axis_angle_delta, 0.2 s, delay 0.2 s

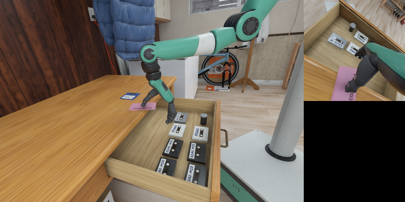R 646 -197 106, 32 -33 -89, -61 64 -46, 119, tips 21 -11 151, 30 130 153, 6 130 154. Camera 875 359 434, -32 -85 -41, -92 39 -9

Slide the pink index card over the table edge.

position: 0.0 0.0 1.5; rotation: -0.52 -0.77 0.37 2.1; gripper: 9.6; thumb: 0.0 1.7 0.2; index: 0.0 -1.0 0.1; middle: 0.0 -1.1 0.0
